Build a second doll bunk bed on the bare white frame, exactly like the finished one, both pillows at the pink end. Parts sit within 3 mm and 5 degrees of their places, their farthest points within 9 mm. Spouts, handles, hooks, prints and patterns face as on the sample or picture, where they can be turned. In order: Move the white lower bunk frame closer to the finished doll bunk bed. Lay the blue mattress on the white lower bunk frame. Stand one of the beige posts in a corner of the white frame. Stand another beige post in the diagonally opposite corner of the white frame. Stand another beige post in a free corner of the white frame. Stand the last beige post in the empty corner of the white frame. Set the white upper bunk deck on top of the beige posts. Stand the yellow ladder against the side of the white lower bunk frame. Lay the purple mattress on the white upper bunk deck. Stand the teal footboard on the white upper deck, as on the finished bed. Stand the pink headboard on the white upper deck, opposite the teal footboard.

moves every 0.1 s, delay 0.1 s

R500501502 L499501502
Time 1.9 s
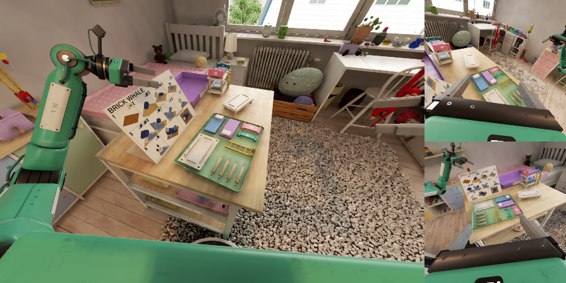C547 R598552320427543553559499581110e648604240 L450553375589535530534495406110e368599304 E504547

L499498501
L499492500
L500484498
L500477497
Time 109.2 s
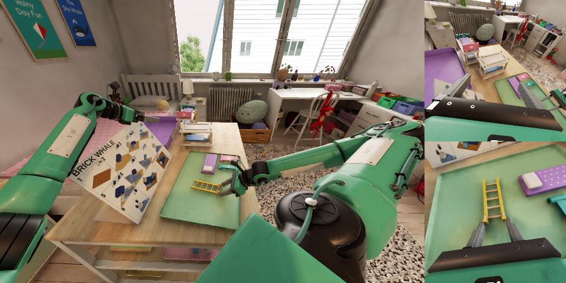C534 R507638357431570518525501597049e622554329 L430566401556547568577500437110e404571277 E455534

R498471508506496496500
R496462514509494494500
R494456518512493492500e505497491
R493454521514491490500e501504497
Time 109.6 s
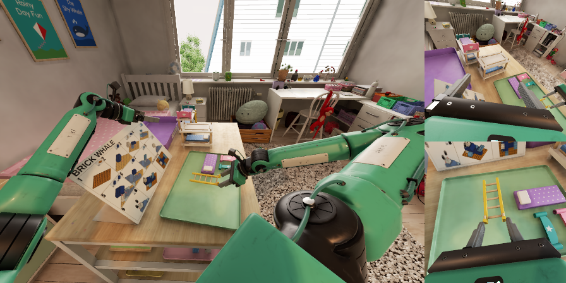C534 R505623362436574521517486598049e624551326 L430566401556547568577500437110e404571278 E455534

R492454524515490490500
R491456526514490489500
R490457528514491489500
R489458531514490489500
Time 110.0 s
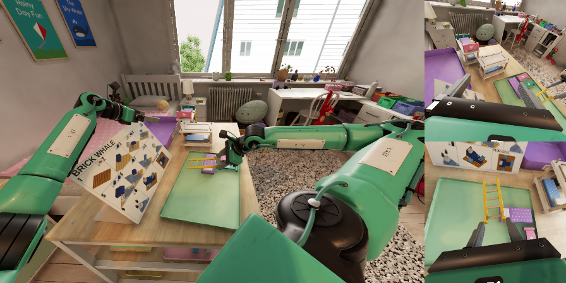C534 R502603372445578529498464593049e621554331 L430566401556547568577500437110e404571278 E455534

R488459532514490488500
R487462534513490488500
R487464537513490487500
R486467539512490487500
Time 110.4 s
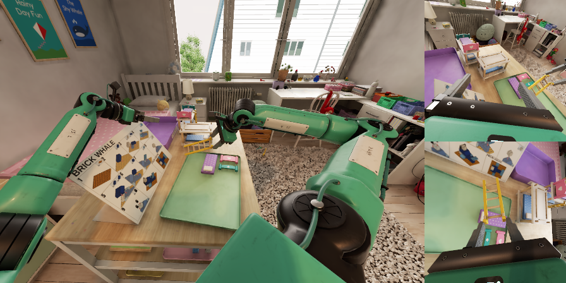C534 R497586386455581537476449582049e610559344 L430566401556547568577500437110e404571277 E455534

R485469540512490487500
R484472542512489486500
R484474544511489486500e458505531
R484477546511489486500e457500528
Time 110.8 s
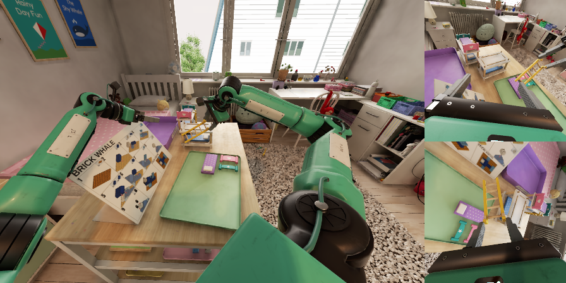C534 R490572404465582544452443567049e593564359 L430566400556547568577500437110e404571277 E455534

R483480547511490485500e457498525
R482484549511490485500
R481486550511489485500
R482490551510489484500
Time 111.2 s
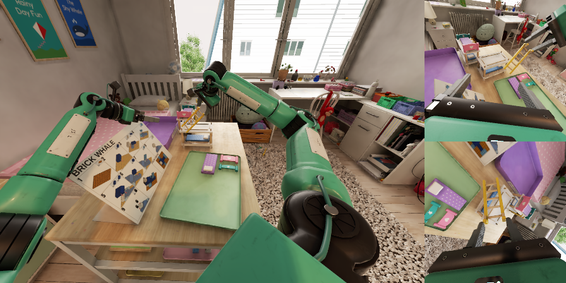C534 R483563424475581552430447549049e575563368 L430566400556547568577500437110e404571277 E455534

R482492551509490484500
R481496552509490484500
R481499553509489484500
R481503552509489484500
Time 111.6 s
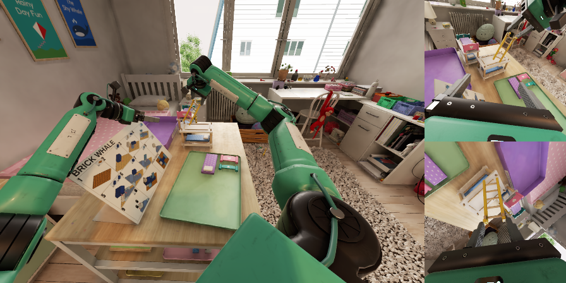C534 R475560445486580559413462530049e556559374 L430566400556547568577500437110e404571277 E455534

R482506552509490483500
R482509552508490482500
R482513551507490483500
R483519547507491484500
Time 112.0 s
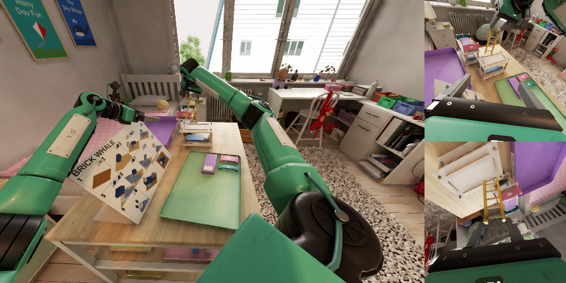C534 R467563466496576565402483513049e536555375 L430566400556547568577500437110e404571277 E455534

R486525541506492486500
R490535530505494490500
R495544519503496494500
R499549510502498497500
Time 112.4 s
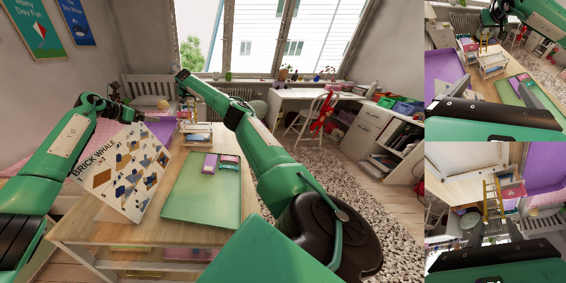C534 R463576479502571570400499504049e523558374 L430566400556547568577500437110e404571277 E455534

R500550504
R500548499
R499543496
R499535493
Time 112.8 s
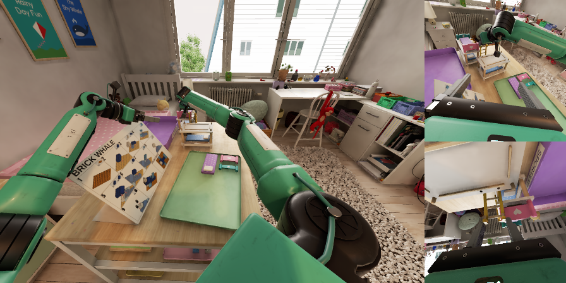C534 R462595478502571571400499503049e527567374 L430566400556547568577500437110e404571277 E455534

R500526492
R500517493
R499510495
hold
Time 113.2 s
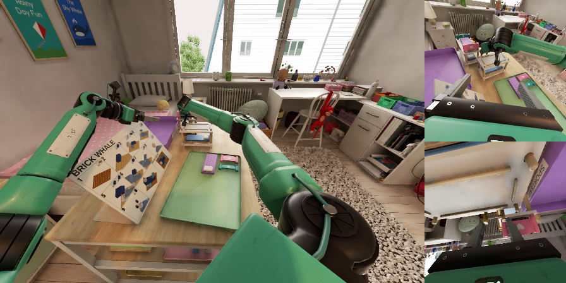C534 R462603474502571571400499503049e531570375 L430566400556547568577500437110e404571277 E455534

R500503501
R500503502
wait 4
R499503502
hold
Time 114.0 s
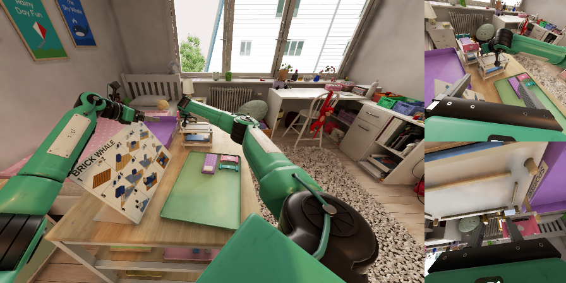C534 R462603474502571571400499503049e531570375 L430566400556547568577500437110e404571277 E455534

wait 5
R500503501
hold
R501504500501501500500
R501506500
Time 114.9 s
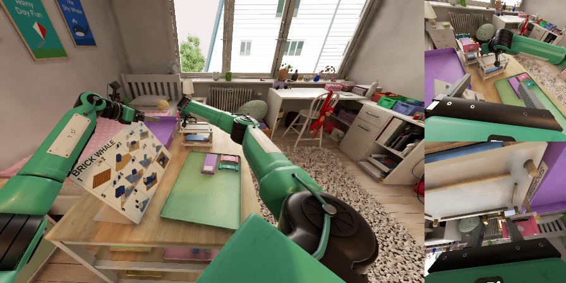C534 R462603474502571571400499503049e531571375 L430566400556547568577500437110e404571277 E455534

R500508501500500499500
R500508501
R499509501
R500509502
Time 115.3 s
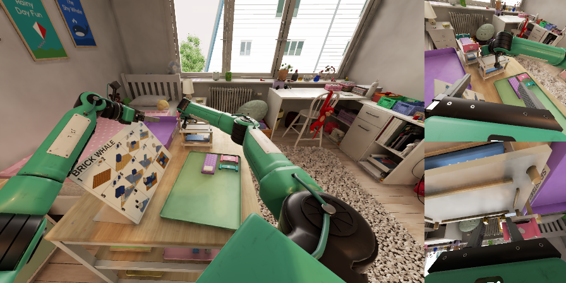C534 R462606473503570571400500504049e531572375 L430566400556547568577500437110e404571277 E455534

R500508502
R500506502
hold
hold
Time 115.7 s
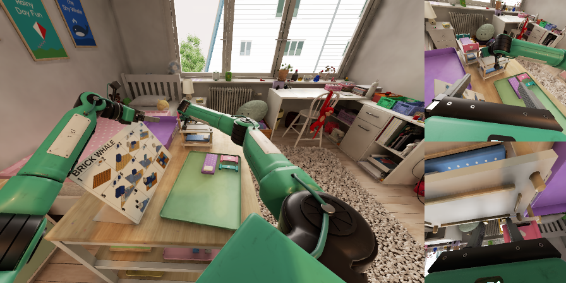C534 R462607474503570571400500504049e531572375 L430566400556547568577500437110e404571277 E455534

R500505502500500500510
hold
hold
hold
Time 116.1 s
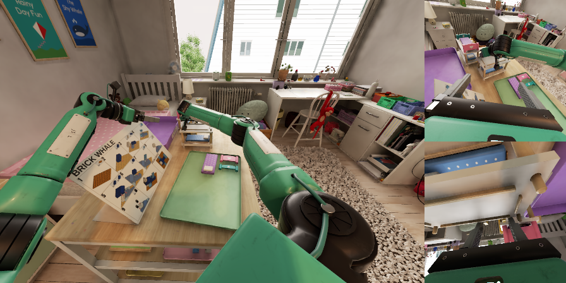C534 R462607474503570572400500504059e531573375 L430566400556547568577500437110e404571277 E455534

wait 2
R500499500499500500500
R500495498499501501500
R501488494499503502500
R504484490497505505500
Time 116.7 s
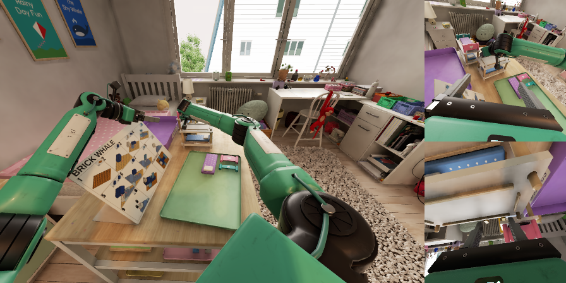C534 R463605472503571571400498506059e533571375 L430566400556547568577500437110e404571277 E455534

R509483486494510510500
R514485483491516515500
R517488480489520517500
R518491479489522517500
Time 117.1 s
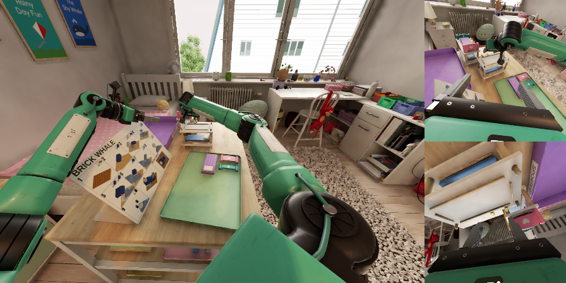C534 R468597464502579561406481528059e540569375 L430566400556547568577500437110e404571277 E455534

R519493478488523517500
R520495476488524517500
R520497476488525515500
R520499476487525514540
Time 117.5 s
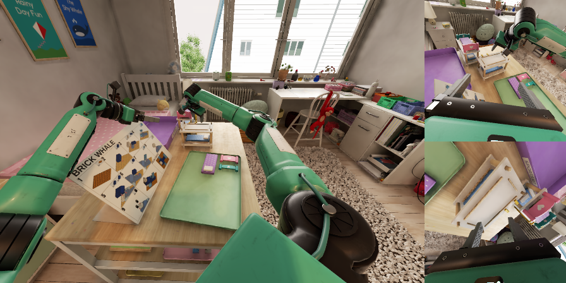C534 R476593453501588547428468562059e549569375 L430566400556547568577500437110e404571277 E455534

R520501476487526513540
R521503476487526512539
R521504475487527510500
R520505475487527509500
